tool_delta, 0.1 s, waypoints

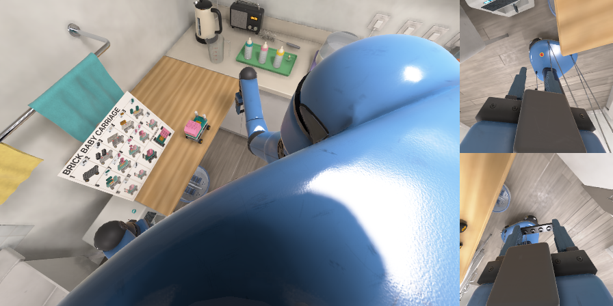R 80 745 604, 0 100 0, 92 0 39, 63. L -328 735 -21, 0 100 0, 78 0 62, 40. Base. Head -38 66. Camera 826, 0 91 41, 100 0 0

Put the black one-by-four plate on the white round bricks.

R501501501500500500490 L500501500500500500500 B496527471 E503499
